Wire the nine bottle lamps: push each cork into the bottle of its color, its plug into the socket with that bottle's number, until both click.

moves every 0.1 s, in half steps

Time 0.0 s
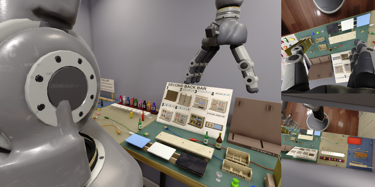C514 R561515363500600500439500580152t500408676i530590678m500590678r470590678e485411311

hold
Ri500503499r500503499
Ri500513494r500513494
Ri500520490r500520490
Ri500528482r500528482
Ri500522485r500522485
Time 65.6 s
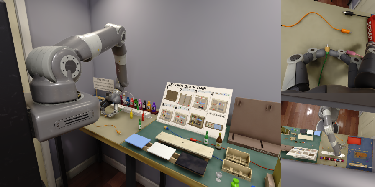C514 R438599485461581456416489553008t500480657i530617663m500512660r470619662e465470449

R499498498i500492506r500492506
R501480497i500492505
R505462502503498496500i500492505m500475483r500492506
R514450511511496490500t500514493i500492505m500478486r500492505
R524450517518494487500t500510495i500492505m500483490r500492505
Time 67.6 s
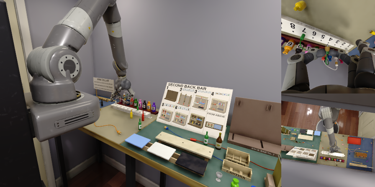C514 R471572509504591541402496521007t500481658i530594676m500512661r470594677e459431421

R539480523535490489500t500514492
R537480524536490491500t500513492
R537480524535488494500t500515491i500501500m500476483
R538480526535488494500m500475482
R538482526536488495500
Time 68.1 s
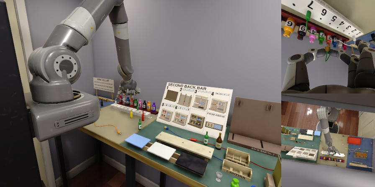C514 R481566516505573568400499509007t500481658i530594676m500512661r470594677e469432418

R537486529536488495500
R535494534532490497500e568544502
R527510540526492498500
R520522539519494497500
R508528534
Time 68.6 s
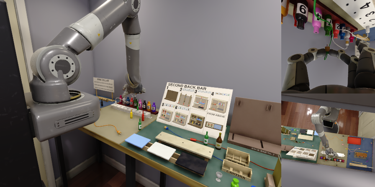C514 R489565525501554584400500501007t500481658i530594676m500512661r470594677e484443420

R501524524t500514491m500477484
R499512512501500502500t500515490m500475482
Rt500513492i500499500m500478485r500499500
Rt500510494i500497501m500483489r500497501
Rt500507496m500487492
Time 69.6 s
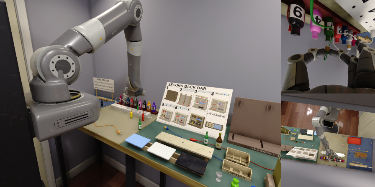C514 R489572530500551586400501500008t500481658i530593677m500512661r470593677e486449424

R500510500
R500506500i500501499r500501500
R500506500
R500506500
R500506500
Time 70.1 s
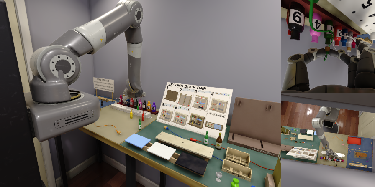C514 R489574530500551586400501500008t500481658i530594676m500512661r470595676e486451425

R500506500
Rt500508495m500485491
Rt500510494m500483489
Rt500511493m500481487
Rt500513492m500478485
R499504498t500515491m500475482
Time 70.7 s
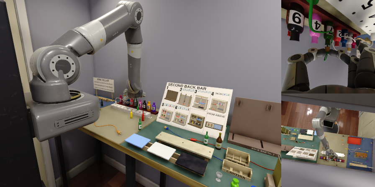C514 R489575530500551586400501500008t500481658i530594676m500512661r470595676e486451426

R501508497
R501512497
R501514497
R502514499
hold
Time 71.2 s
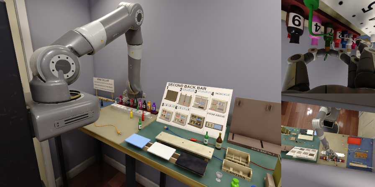C514 R489576530500551586400501500008t500481658i530594676m500512661r470595676e487453426

hold
R501502502500500500500
hold
hold
hold
R500500500
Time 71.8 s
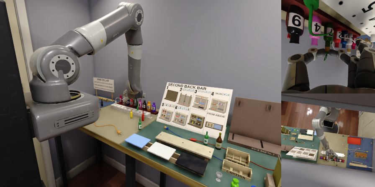C514 R489576530500551586400501500008t500481658i530594676m500512661r470595676e487453426

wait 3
Rt500513492m500478485
Rt500506497m500490495
Rt500499500m500501500
Rt500498500m500502500
Rt500496500m500504500
Rt500495500m500504500
Rt500493500i500513494m500509500r500512494
Rt500497500i500520489m500507500r500517491
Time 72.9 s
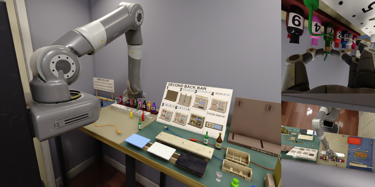C514 R489576530500551586400501500015t500477658i530594676m500516661r470595676e487453426

Rt500500499i500517490r500521487
Rt500502500i500516489r500516489
Ri500512491m500500499r500513490
Ri500510493r500509493
Ri500506495r500506495
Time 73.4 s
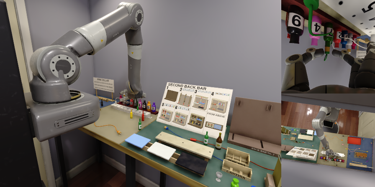C514 R489576530500551586400501500022t500476658i530621660m500521660r470621660e487453426

R500504500
R501508497
R501508497498500501500i500501499
hold
hold
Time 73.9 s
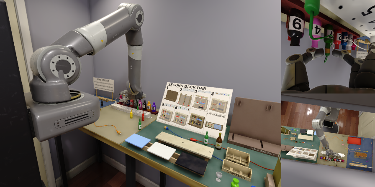C514 R489577530500551586400501500022t500476658i530624657m500521660r470624657e487453427

R499478498t500497500m500503500
R498454492497500499500t500494500m500506500
R494442470488496499500
R490446449479492502500
R488472437471488501500
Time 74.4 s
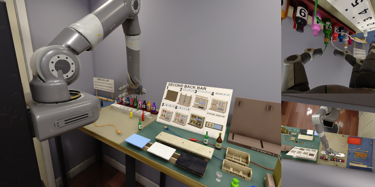C514 R488567523498558581400501497032t500471658i530624657m500527660r470624657e483441418

R486498433467486501500
R488510441469488500500
R490512449473490500500
R490512454476490501500
R494512456478492500500
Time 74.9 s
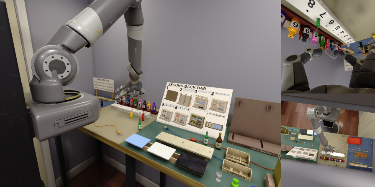C514 R484568509491576564401499487033t500471658i530624657m500527660r470624657e489436404

R496508462481492498500e589546428
R493506463481492498500
R488508459479492499500
R487510448472488498500
R486512436467486497500
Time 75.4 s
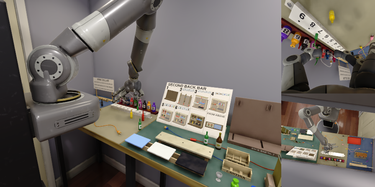C514 R482571495488589544402498478033t500471658i530624657m500527660r470624657e505445390

R484514432466486495500
R482516433465484493500
R484514432465484493500
R486514431465486493500
R486514431466486490500
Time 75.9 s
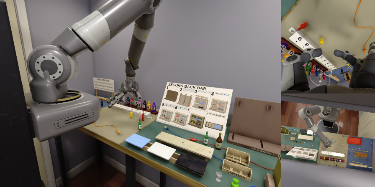C514 R478575475490599513406495466033t500471658i530624657m500527660r470624657e503443392

R485516434465484488500
R485516434465484488500
R486514431467486488500
R486514431467486488500e475498544
R486514431466484486500e475504548
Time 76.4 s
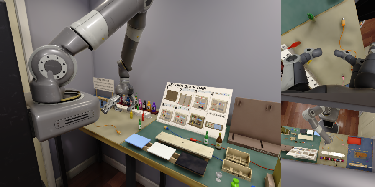C514 R474579455501598481411492454033t500471658i530624657m500527660r470624657e496441401

R485516434468484485500e472504550
R485516434470484484500e469506554
R486514431469484482500e468512556
R486520433469484482500
R486538437471484483500
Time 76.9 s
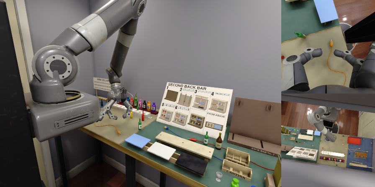C514 R471583435520587456418490443033t500471658i530624657m500527660r470624657e489444415

R489550447477486485500
R494550470487492491500
R498540492
R500522500
hold
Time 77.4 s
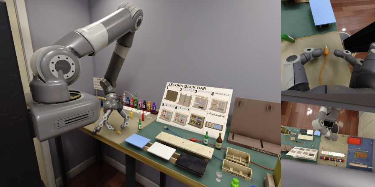C514 R469594428529580448421489439033t500471658i530624657m500527660r470624657e486454428

R500500500
hold
R500504500t500507500m500495500
R500516500500498500500
R500524500500494500500m500495500
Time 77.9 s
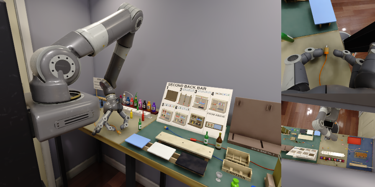C514 R469595428529580448422489439026t500475658i530624657m500524660r470624657e486455429

R500524500m500495500
R499520498t500502500m500495500
R500510500t500502500m500495500
Rt500502500m500495500
Rt500503500m500495500
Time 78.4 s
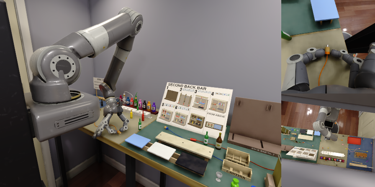C514 R470599428530580449423489437015t500479657i530624657m500517660r470624657e486458431

Rt500503500m500495500
Rt500503501m500495500
Rt500504501m500498500
Rt500502499i500499501m500494497r500499501
Rt500508495i500493506m500485490r500495505
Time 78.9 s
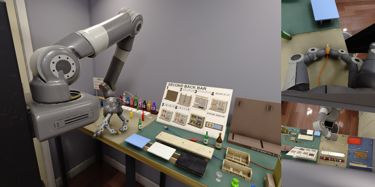C514 R469599428530580449423489437009t500481658i530624657m500514661r470624657e486458431

Rt500513491m500477484r500493506
Ri500492506m500477484r500492506
Rt500515491i500492506m500475484r500491507
Ri500492506r500494505
R499496498i500492505r500497502
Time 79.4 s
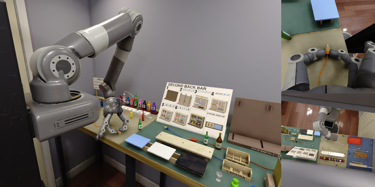C514 R469599428530580449423489437008t500481657i530613666m500513660r470610669e486458431

R500480500i500492505r500498501
R504460504501500502500t500513492i500492505m500478486r500498501e503466474
R512442514507502505500t500510494i500492505m500483490r500494503e509448451
R520434526513504509500t500507496i500492505m500487493r500494504e512436431
R533432539521508514500t500508495i500492504m500486492r500494503
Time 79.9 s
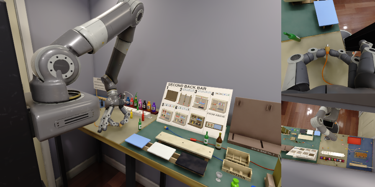C514 R472587432526584453423490438008t500481658i530601673m500513660r470604672e488447421

R541432551527510518500t500510495i500495502m500484491r500496502
R547432557530510519500t500511494m500482489r500499500
R545434558530508520500t500513493i500497501m500479487r500498501
R545434558530508520500t500515491m500477485r500497501
R548434559530508520500m500476484
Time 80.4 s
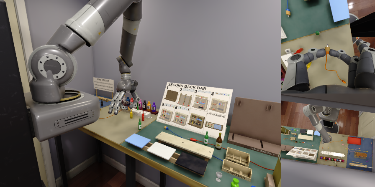C514 R483569448507597477419492442008t500481658i530595676m500513660r470600674e491432394

R545434558532508520500r500497501e522492419
R545436558531510518500r500497501
R541442560531510518500r500497501
R533452566532508520500
R522470574534506519500
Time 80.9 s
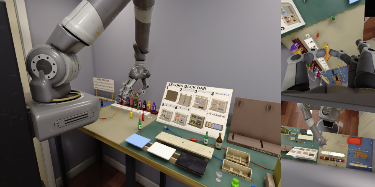C514 R494552465489599507416494446008t500481658i530594676m500512660r470595676e498433376

R507490581533508517500
R491510589533508517500
R482522594535508516500
R481526595535508516500
R478526594535506516500
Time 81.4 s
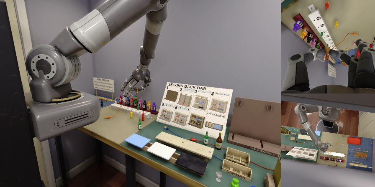C514 R493553491475589538413497451008t500481658i530594676m500512660r470594676e511447376

R476528595535506516500
R476528595535508516500
R476528595537508515500
R478530594537506515500
R475532589531504513500
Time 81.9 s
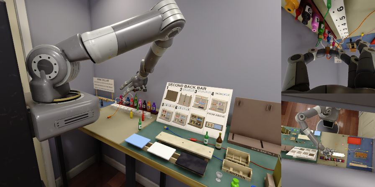C514 R487559518467568565410499456008t500481658i530594676m500512660r470594676e522471384

R475536580525504510500
R474538564519504506500
R477538547511502504500
R481536534
R485530523503500501500
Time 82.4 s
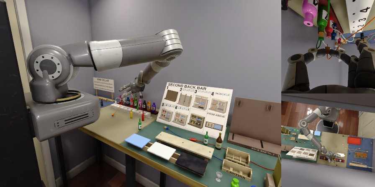C514 R482568534465557575409500458008t500481658i530594676m500512660r470594676e524488394

R490516512t500515492m500477486r500499500
Rt500511494i500497501m500482489r500497501
Rt500508496m500487493
Ri500499501m500486493r500499501
R497506499t500509496i500501500r500501500
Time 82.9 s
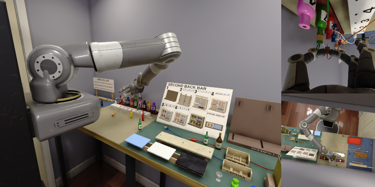C514 R481570536465556575409500458008t500481658i530592677m500512661r470592677e524490396

R497514499496500500500
R496520500495500498500
R496516502
R498510501
R502506499
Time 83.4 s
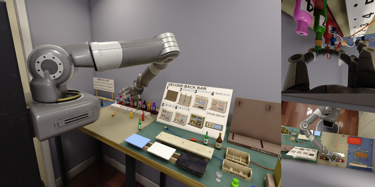C514 R480574536466558574409500458007t500482659i530593677m500512661r470593677e523489398

R502506499i500501499m500486492r500501499
R500508500
R500508500t500509495
Rt500511494m500483490r500501500
Rt500512493i500501500m500480488
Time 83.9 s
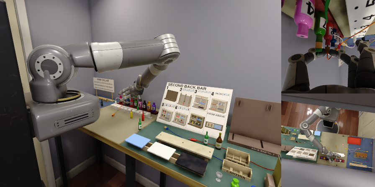C514 R481575536466558574409500458007t500482659i530594676m500512661r470594676e523490398

Rt500514492m500478486
Rt500516491m500476484
R499506498t500517489m500473481
R499510498
R499514498
R499516498498500501500
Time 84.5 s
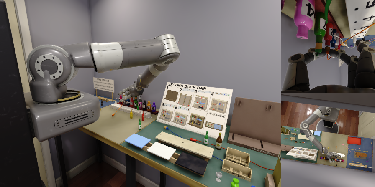C514 R481576536466558574409500458007t500482659i530595676m500512661r470594676e523491398

R499516498
hold
hold
R501502502500500500500
hold
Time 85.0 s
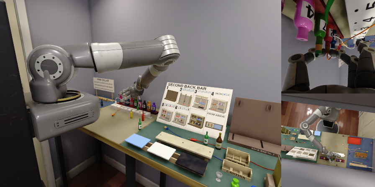C514 R481576536466558574409500458007t500482659i530595676m500513661r470594676e523491398

hold
hold
R500500500
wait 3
Rt500517489
R500504500t500514491i500505497m500479485r500506497
R499510498t500504496i500517491m500493493r500517491
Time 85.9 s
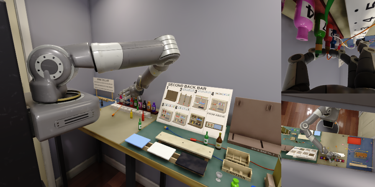C514 R481576536466557574409500458007t500482659i530595676m500512661r470595676e523491398

R499512498498500501500t500496499i500524485m500506498r500522487
Rt500494499i500520487m500509499r500521487
Rt500494501i500515488m500511501r500515488
R497500499t500495500i500509493m500507501r500510492
Rt500496500m500502500
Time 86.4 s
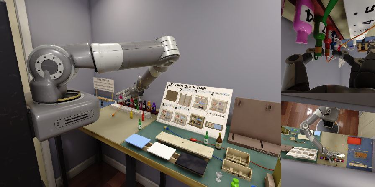C514 R481578536466558574409500458021t500477658i530621660m500521660r470620660e523492399

Rt500499500
Rt500501500m500499500
hold
hold
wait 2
R501478497t500499500m500501500
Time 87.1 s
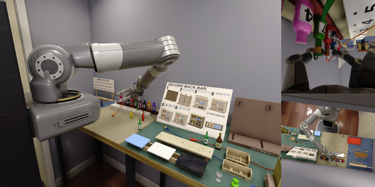C514 R481577535465558574409500458022t500476657i530625657m500522660r470625657e523492399

R501456493497500499500
R497448486489504496500
R490452480481506494500
R482468478475508490500
R478490473470512490500
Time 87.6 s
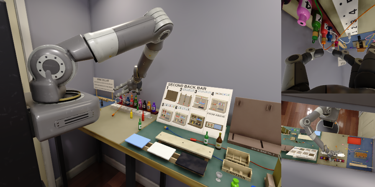C514 R478566530473570566407499463024t500475658i530625657m500522660r470625657e515468402

R478504473466512490500
R478510473464512491500
R480512474464512491500
R478512473465512493500
R478512473465512493500e444476539
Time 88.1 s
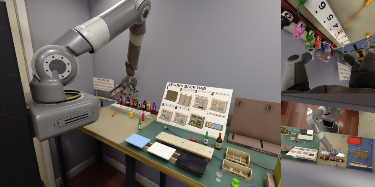C514 R472570522485589543403495476024t500475658i530625657m500522660r470625657e494448414

R477514471463512494500e451486540
R477514471462512495500
R478512473462510497500
R476514474463510498500
R478514473463510498500
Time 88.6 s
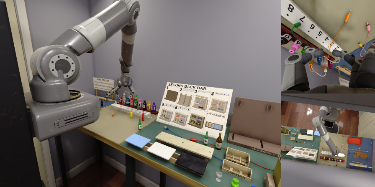C514 R466574513491599511401492488024t500475658i530625657m500522660r470625657e483447425

R477514471463510498500
R475516472464510500500
R478516473464510500500
R478516471463510503500
R477514471463510503500
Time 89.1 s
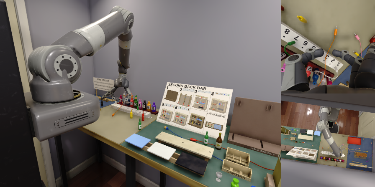C514 R460577505489597478401489502024t500475658i530625657m500522660r470625657e476455436

R477514471463508503500
R475514472462508505500
R477516471463510507500
R479516472465510506500
R478516471465508506500
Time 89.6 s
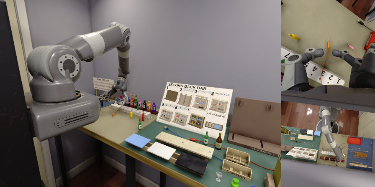C514 R454581496481584448402487514024t500475658i530625657m500522660r470625657e471470447

R477528471466508508500
R478544473467508510500
R487552479475506508500
R494548492
R498532496
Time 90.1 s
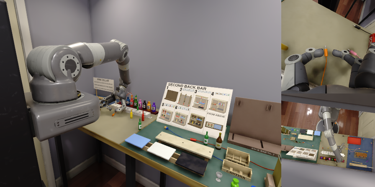C514 R449592491474570433404485522024t500475658i530625657m500522660r470625657e467489454

R499514498
hold
R502500499500500500500
hold
Rt500501500m500499500
R500506500t500505500m500495500
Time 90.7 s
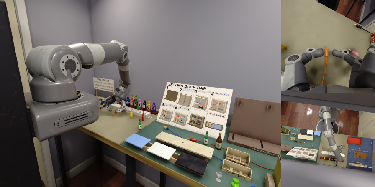C514 R450593491474570433404485522024t500475658i530625657m500522660r470625657e467490454

R498518501
R498524501m500495500
R501522502t500503500m500495500
R502514499t500503500m500495500
Rt500503500m500495500
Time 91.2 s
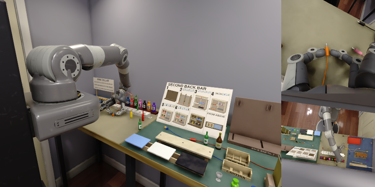C514 R449598491474570433404485522012t500480658i530625657m500516660r470625657e466495455

Rt500504500m500495500
Rt500504500m500495500
Rt500504500m500495500
R500500500t500500499m500498499
Rt500505496i500497502m500490493r500497502
